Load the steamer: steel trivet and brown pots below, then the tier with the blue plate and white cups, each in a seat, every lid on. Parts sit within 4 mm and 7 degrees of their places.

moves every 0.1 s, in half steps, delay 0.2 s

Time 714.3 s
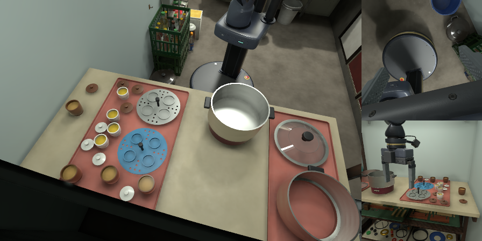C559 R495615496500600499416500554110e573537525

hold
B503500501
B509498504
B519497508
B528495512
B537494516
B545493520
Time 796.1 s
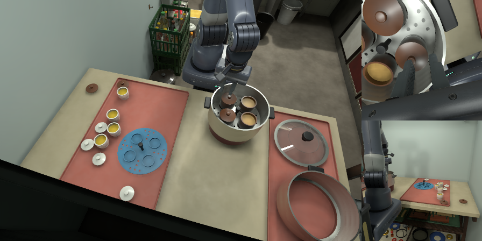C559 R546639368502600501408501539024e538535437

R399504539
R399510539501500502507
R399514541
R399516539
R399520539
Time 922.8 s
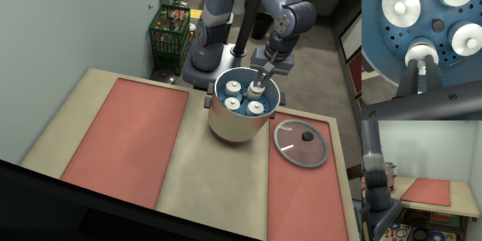C559 R572624362500600501403500525013e541535434

R499514502
R498516501
R498514501
R498508501500500500511
R498504501
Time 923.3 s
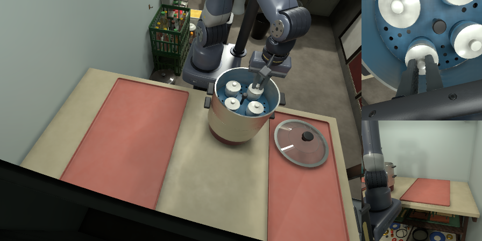C559 R572628363502600501403502525013e541535434

hold
hold
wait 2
R502476499500498500500
R509452495500496500500
R531444485498492501500
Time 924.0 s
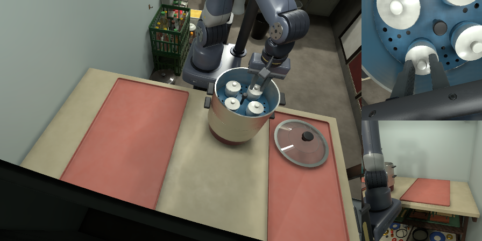C559 R572629362502600501403502525024e541536433

R555448474498490501500
R573462465500488500500
R584478459500488500533
R590494458500488500500
R590508458500488500500
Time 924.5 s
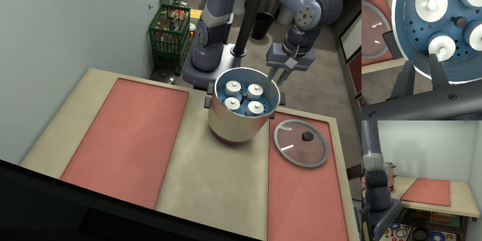C559 R583616357501600501402501518024e544536429

R588520458500488500500
R584530459499488498500
R583542462499486498500
R577552464498486501500
R568562468498488501500
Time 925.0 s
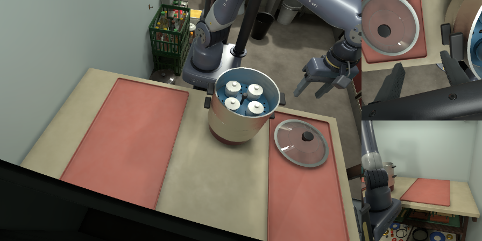C559 R608619346501600501400500506057e559543412

R561572472499488498500
R550580478499488498500
R543586482498488499500
R531592485498488499500
R520594490500488500500
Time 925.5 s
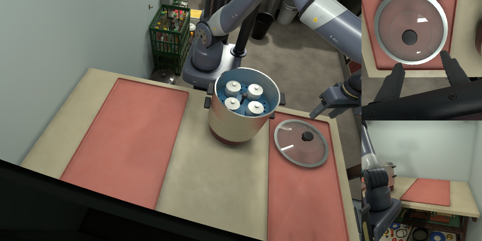C559 R625635338500600501400500495057e574555399

R511580495500490500500
R506562498498492501500
R501532502
R499510502499498498500
hold
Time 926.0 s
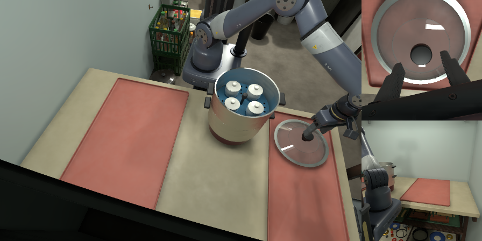C559 R632660335499600500401499484057e582565392

hold
hold
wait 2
R499496502
hold
hold
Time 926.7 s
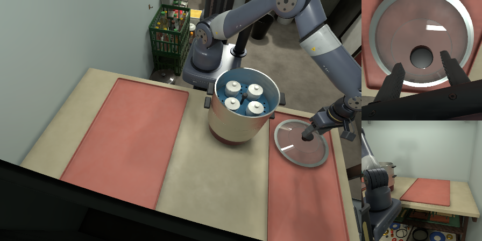C559 R632662335500600500401500484057e582565391

hold
R501518502
R501536502
R501544502
R499540502500500500460
R499526502500500500460
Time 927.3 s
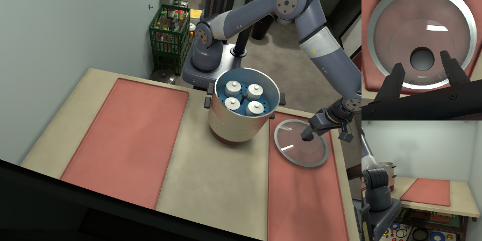C559 R633665335500600500401500484057e583566391

R498512501500500500460
R498502501498500501460
R498498501498500499461
hold
R498498501500500500500
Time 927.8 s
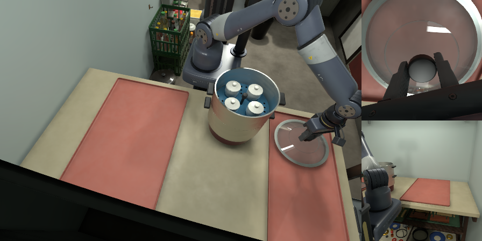C559 R633672335500600500401500484039e584569389

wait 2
R498470501
R499440502
R499408502
R499390502
R498382501
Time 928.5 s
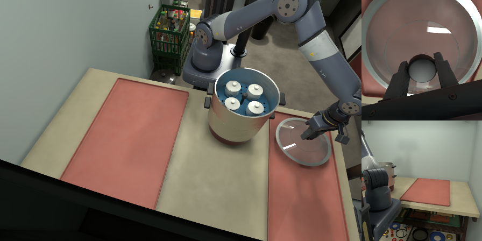C559 R633666335500600500401500484039e583566391

R498382501
R500384500
R498388501
R494394502
R487400504
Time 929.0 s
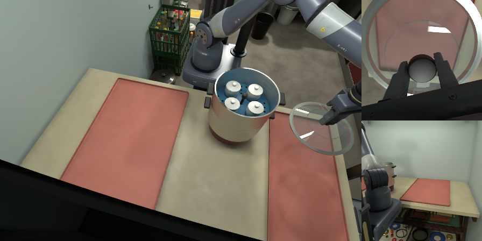C559 R632636335500600500401500483039e577558397

R463412510
R435426520
R414444526
R400456528
R394468530
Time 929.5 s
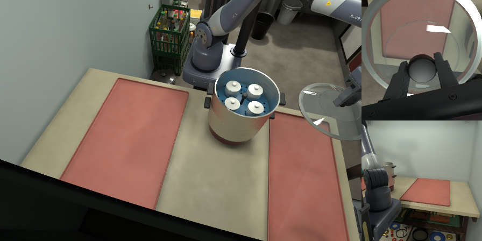C559 R625612337500600500401500483039e570551402

R393474533
R395482532
R392486531
R392492531
R393496533
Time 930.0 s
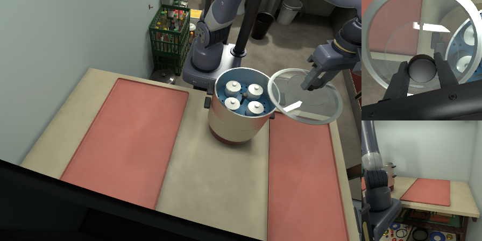C559 R597604344500600499401500483039e552540417

R391502533
R395508532
R419514523
R444520516
R469514509
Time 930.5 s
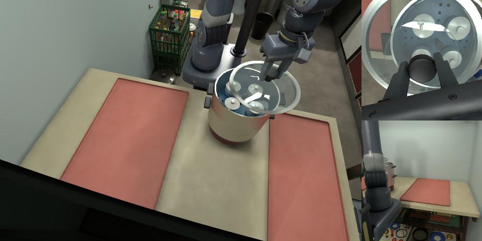C559 R568604353500600499401500483039e540536433

hold
hold
hold
hold
hold
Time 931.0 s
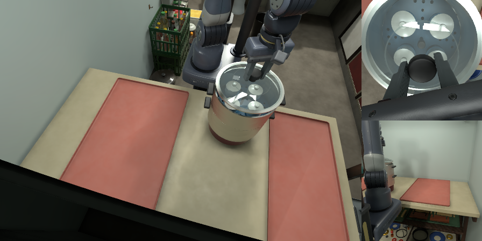C559 R561607355500600499401500483039e539535436

R498504501
R498512499
R498518499
R498518501
R499512502
R499508502500500500512
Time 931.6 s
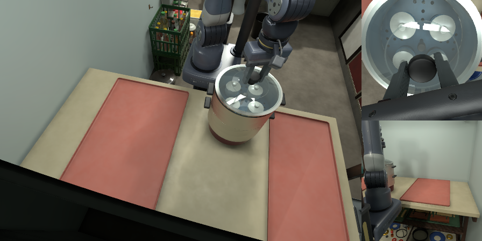C559 R561611354500600499401500483039e539535435

R498504501
hold
hold
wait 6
R499486502
R499468502
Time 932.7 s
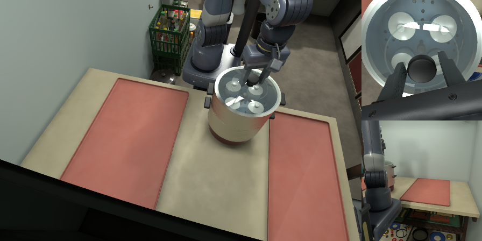C559 R561613354500600499401500483051e539535434

R500448500
R499436502500500500519
R494426514
R490424532
R483434559
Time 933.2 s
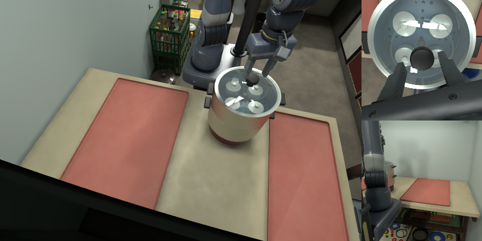C559 R561603354500600499401500483053e539535436

R477448581
R474462591
R475474586
R480486570
R487496549
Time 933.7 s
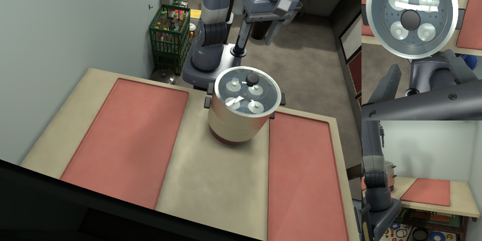C559 R556587371500600499401500483070e534536453

R493502525
hold
R498500501
hold
hold
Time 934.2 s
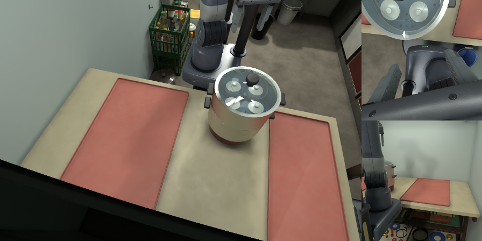C559 R553585382500600499401500483070e531538464

hold
hold
hold
hold
hold
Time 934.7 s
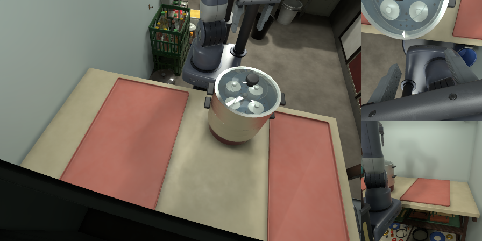C559 R553585382500600499401500483070e531538464

hold
hold
hold
hold
hold
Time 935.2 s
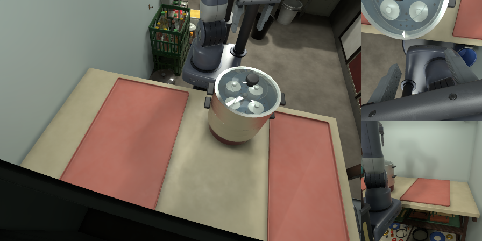C559 R553585382500600499401500483070e532538464

done
